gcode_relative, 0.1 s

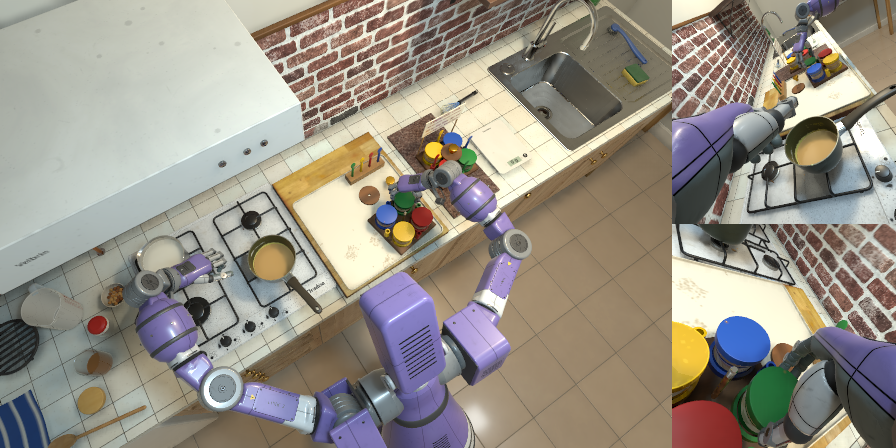R 557 -360 111, 1 -3 -100, 71 71 -2, 67, tips 16 6 125, 24 87 125, 6 87 125, -10 43 56. L 558 333 299, 0 -10 -100, -31 95 -9, 0, tips 65 -95 80, 23 -80 105, 5 -84 111, -13 -79 106. Base. Camera 114 193 1411, 34 -20 -92, -51 -86 1

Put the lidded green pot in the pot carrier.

T1 G91 G1 X-0.2 Y0.0 Z-2.2 A0.0 B0.0 C0.0 S52.0
